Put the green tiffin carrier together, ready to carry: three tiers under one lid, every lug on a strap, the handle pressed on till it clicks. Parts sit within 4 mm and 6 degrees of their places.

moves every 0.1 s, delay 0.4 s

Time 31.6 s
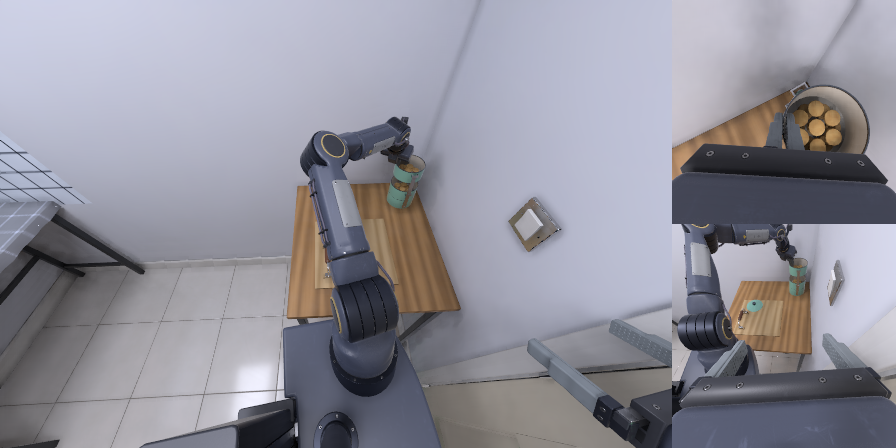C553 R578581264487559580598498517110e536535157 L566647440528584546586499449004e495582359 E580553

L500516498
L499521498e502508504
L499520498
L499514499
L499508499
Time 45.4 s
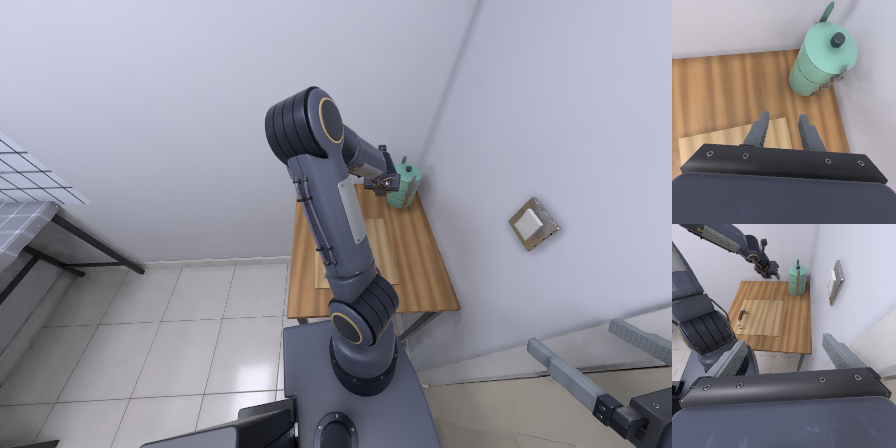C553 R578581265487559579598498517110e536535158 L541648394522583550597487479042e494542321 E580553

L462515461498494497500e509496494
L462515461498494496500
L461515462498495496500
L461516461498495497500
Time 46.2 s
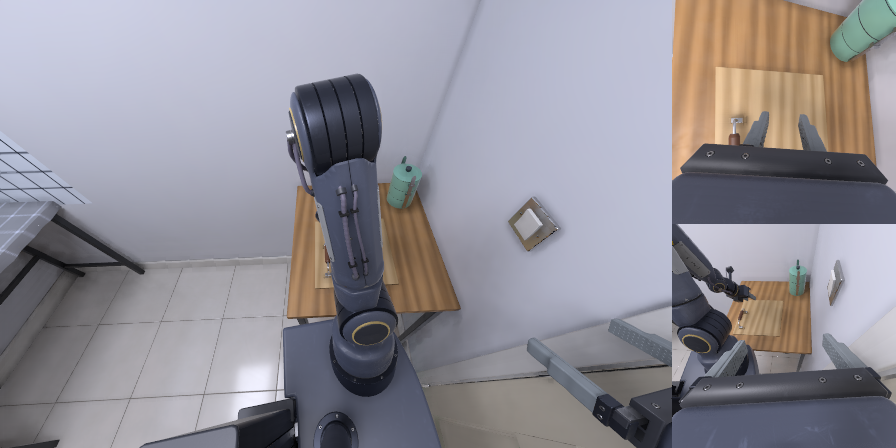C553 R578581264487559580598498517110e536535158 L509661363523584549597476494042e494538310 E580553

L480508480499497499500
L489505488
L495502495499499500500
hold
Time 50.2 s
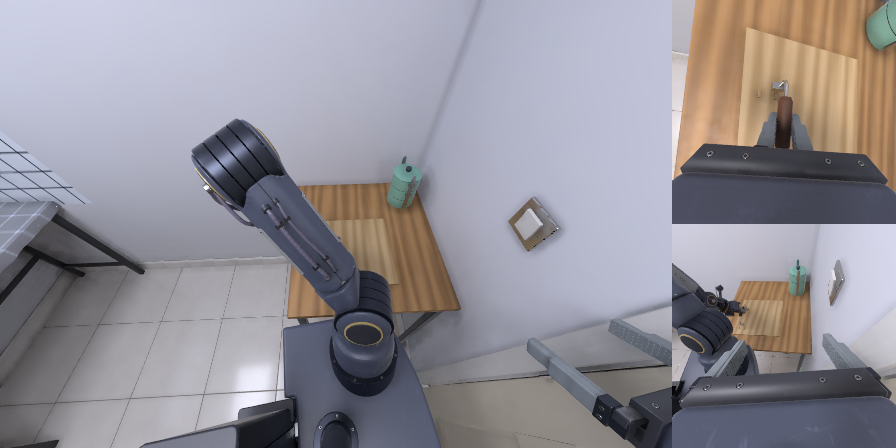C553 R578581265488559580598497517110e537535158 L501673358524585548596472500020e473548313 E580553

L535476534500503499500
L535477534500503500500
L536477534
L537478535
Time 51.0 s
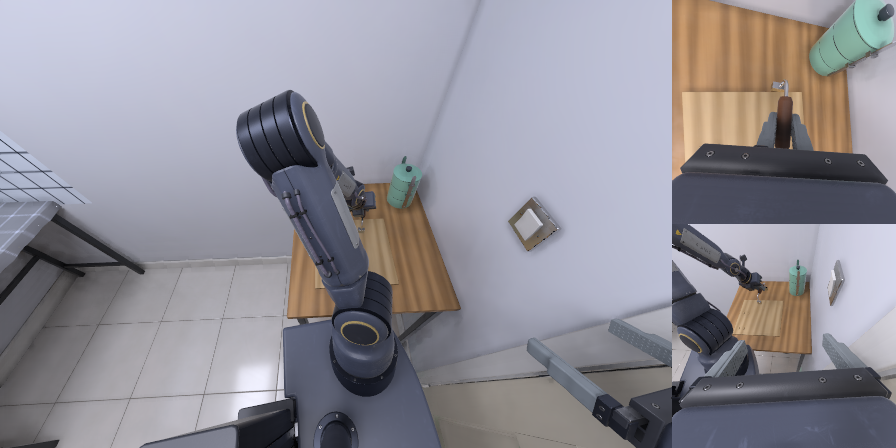C553 R578581264488559580598498517110e536535158 L531653386529585545596473490020e487544319 E580553

L536480536501497500500
L535482535500496500500
L536482535500495500500
L536483535501494500500
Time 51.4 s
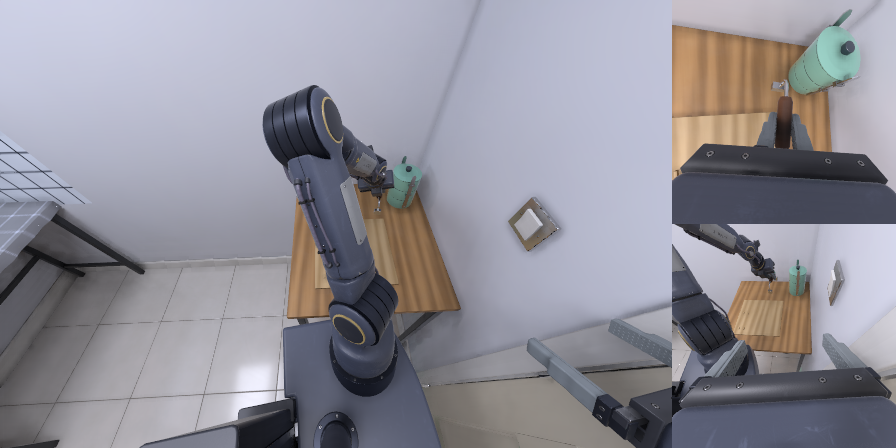C553 R578581264488559580598497517110e536535157 L546645401528584546596473491020e494546328 E580553

L536483535501493500500
L534484534501493500500e519528531
L530486530501493500500
L523490523501495500500
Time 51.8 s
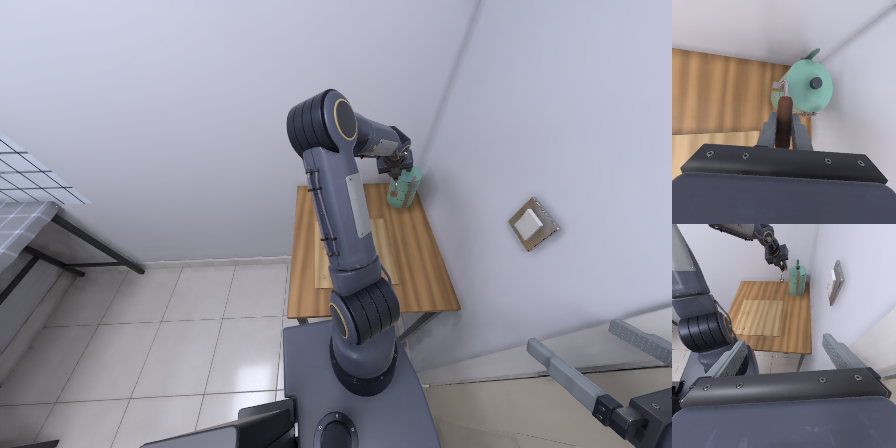C553 R578581264488559580598498517110e536535157 L561638416525585547596473497020e499554340 E580553

L515492515501496499500
L506496506e504509508
hold
L499499499
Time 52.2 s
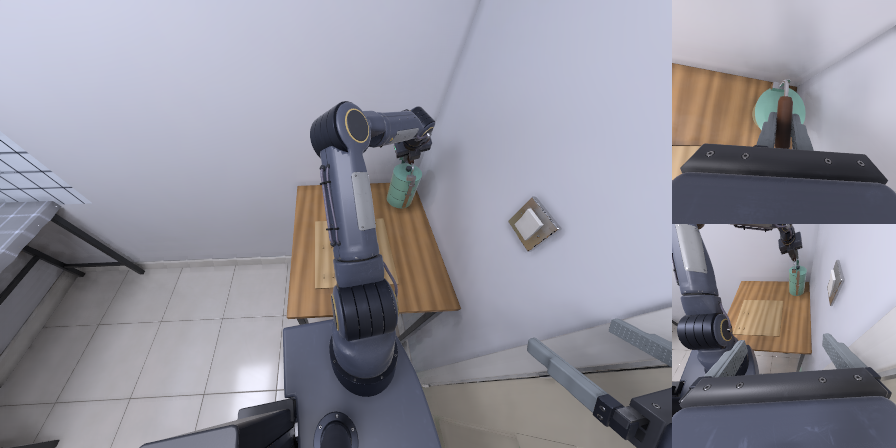C553 R578581264488559580598498517110e536535157 L575632430520585549596473507020e507564351 E580553

hold
hold
hold
L499498498
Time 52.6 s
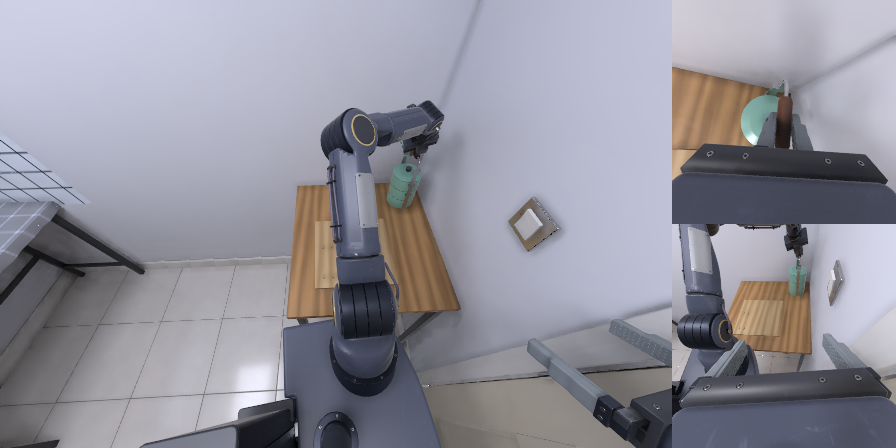C553 R578581264488559580598498517110e536535157 L578632433519584550596472509020e508566353 E580553

L499497498
L499497498
hold
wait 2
L499501499
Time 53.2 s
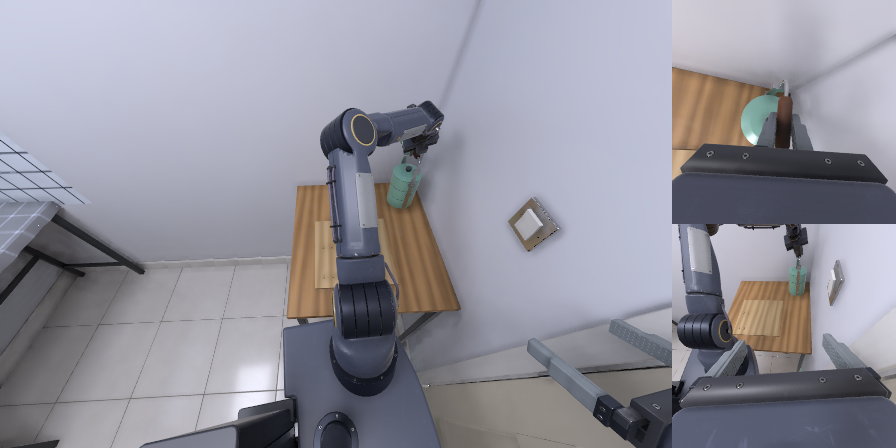C553 R578581264487559580598498517110e536535157 L578631432520584550596472509020e508566353 E580553

L499503499
L499504499
L499504498
L499504498
L499505499
L499505499
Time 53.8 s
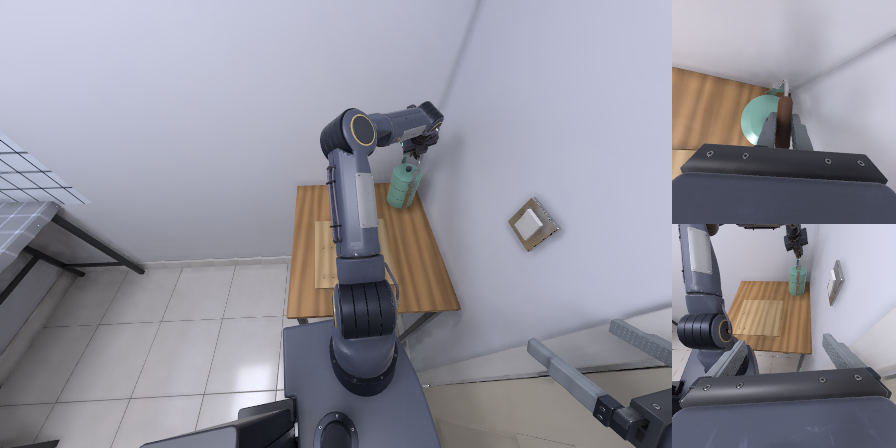C553 R578581264487559580598498517110e536535157 L578632432520584550596472509020e508567353 E580553

L499505499
L499504498
L499504498
L499505499
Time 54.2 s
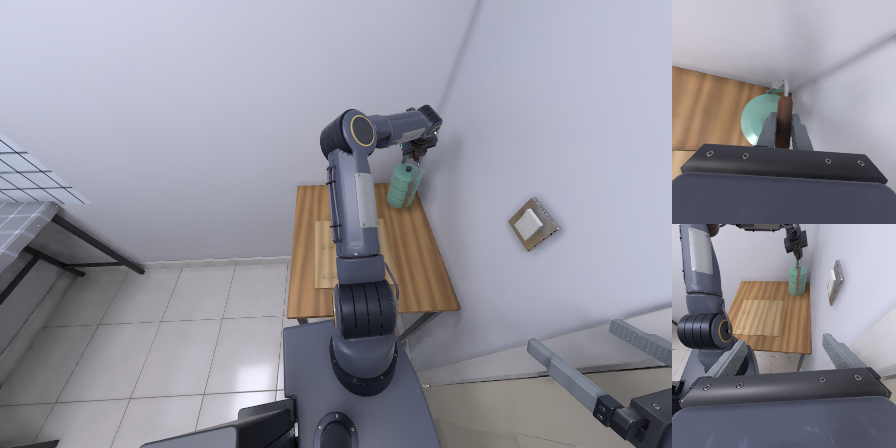C553 R578581264487559580598498517110e536535157 L578635432520584550596472509020e508568354 E580553

L499505499
L500504498e498507504
L499505498e497508505
L499499499e500499500
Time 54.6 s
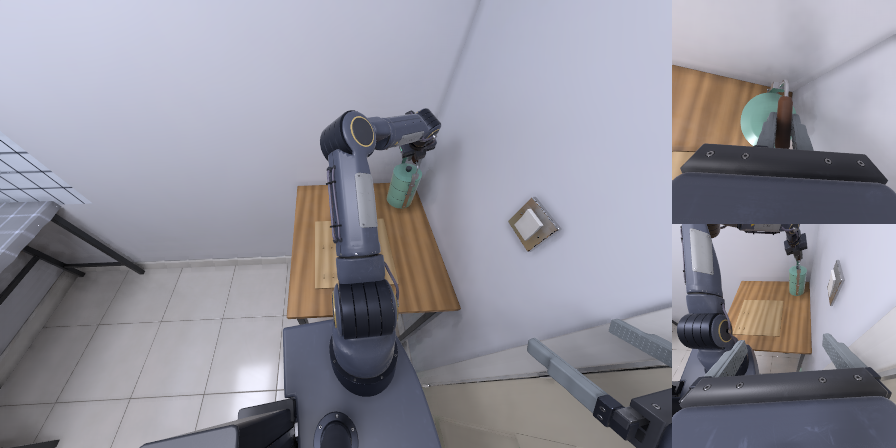C553 R578581264487559580598498517110e536535157 L578637432520584551596472509020e508568354 E580553

L500499499e503497499
hold
hold
hold
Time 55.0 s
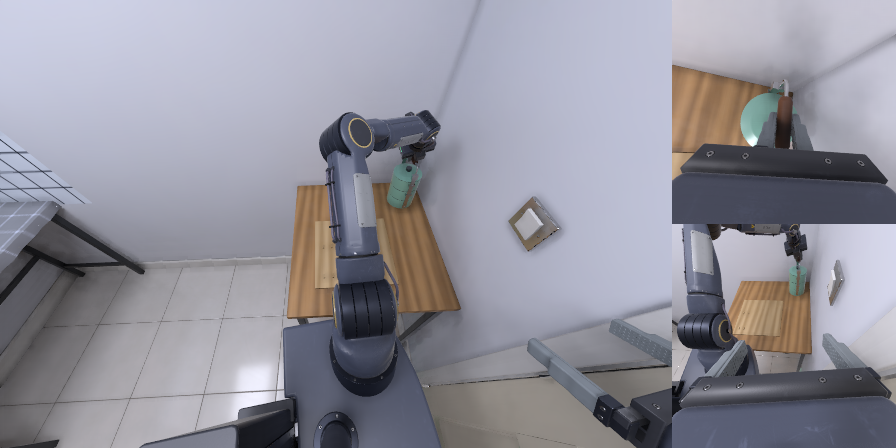C553 R578581264488559580598498517110e536535158 L578638433520584551596472509020e507569355 E580553

hold
L500497497
L500496498
L500495498
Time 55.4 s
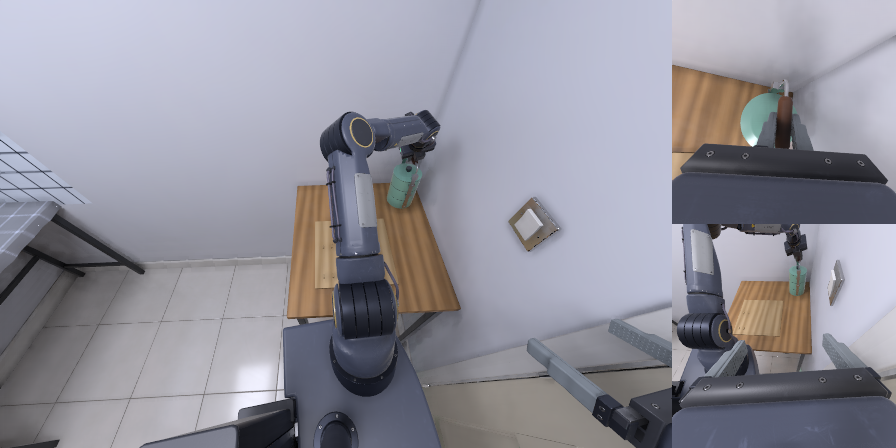C553 R578581264487559580598498517110e536535157 L578638433520584551596472509020e508569354 E580553

hold
hold
hold
hold
L499497498
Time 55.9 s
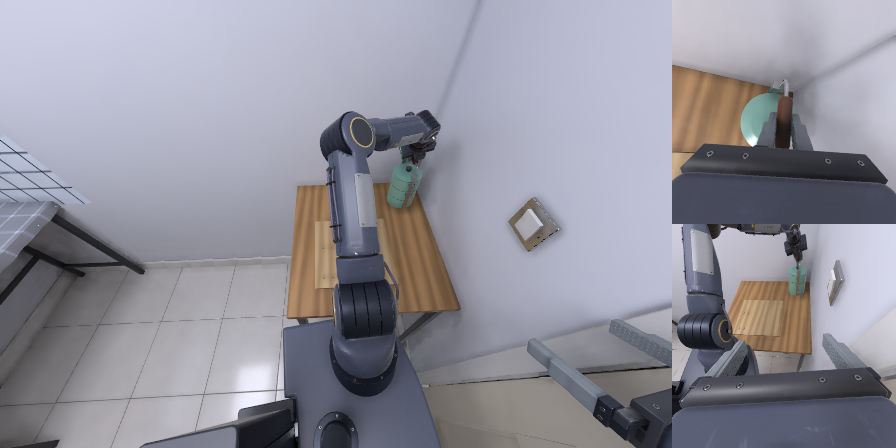C553 R578581264487559579598498517110e536535157 L578638432519584551596473509020e508569354 E580553

L499499498500500500520
hold
hold
hold
hold
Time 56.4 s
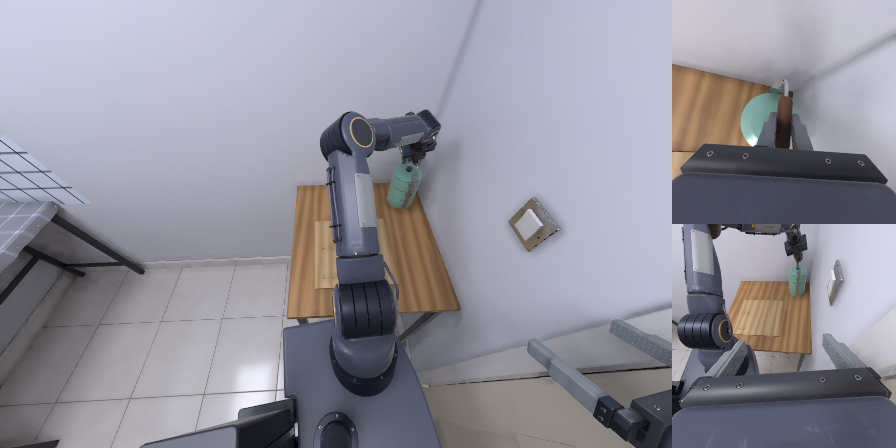C553 R578581264487559580598498517110e536535157 L578638432519584550596473509020e508569354 E580553

hold
L499499498
L498495496
L497488493
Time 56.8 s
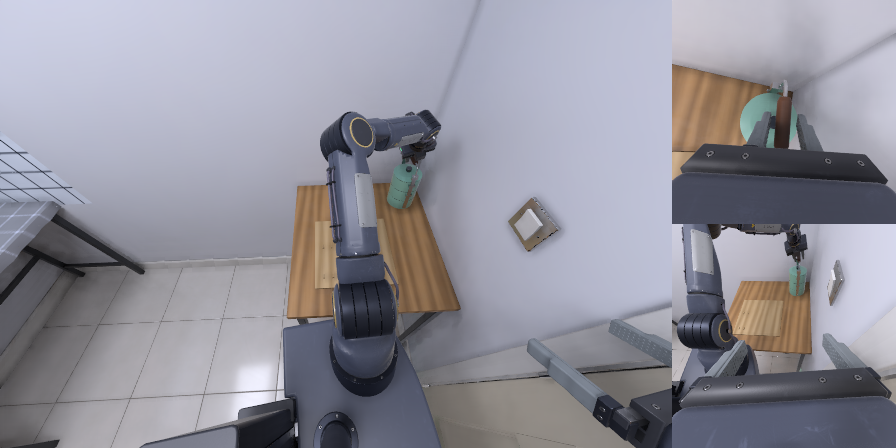C553 R578581264487559580598498517110e536535157 L578638432519584550596473509040e508569354 E580553

L495478487
L492471480
L488472470
L485479461e489465466
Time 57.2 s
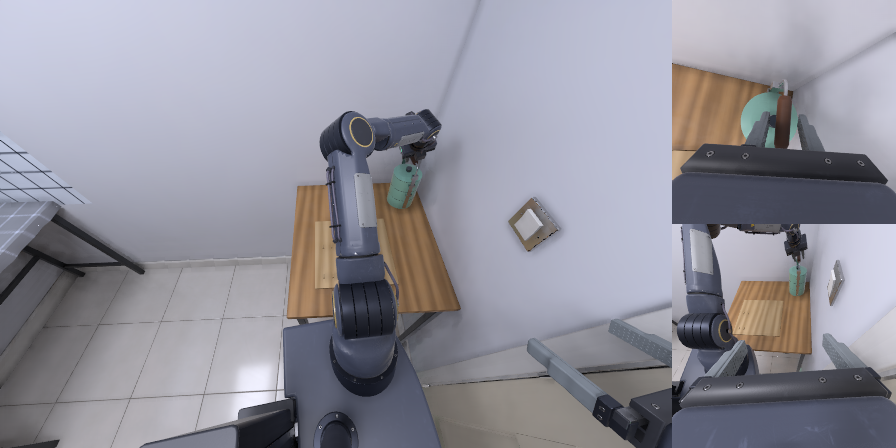C553 R578581264487559579598498517110e536535157 L578636431519584550596473509040e507568353 E580553

L484486455e492462459
L484490453
L484495456
L485497461
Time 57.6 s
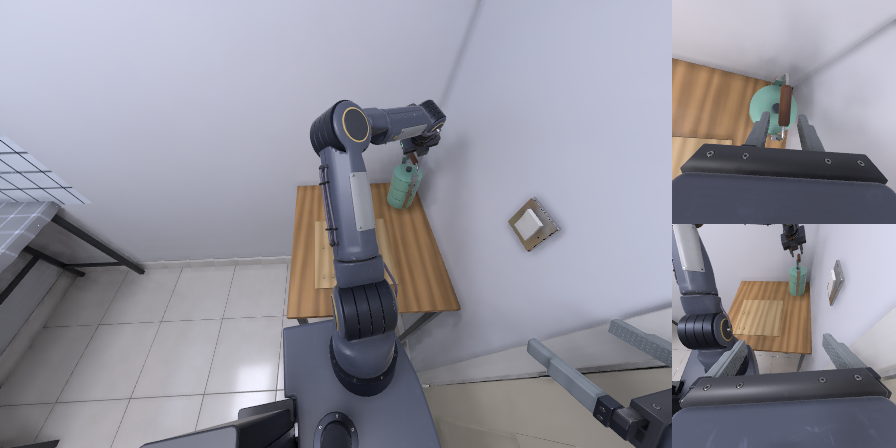C553 R578581264487559579598498517110e536535157 L574626420519584550596473509040e503556343 E580553

L488498471
L493499482
L497499491
hold
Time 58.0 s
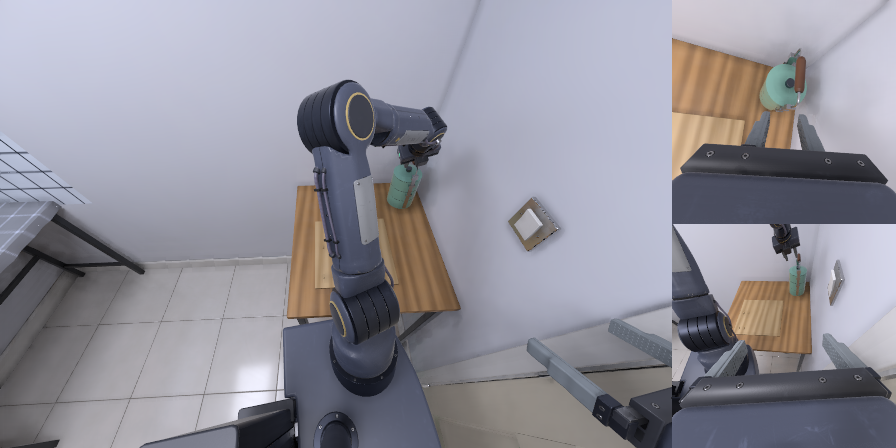C553 R578581265487559579598498517110e536535158 L567623402519584551596473509040e503542324 E580553

hold
hold
L499499499
hold
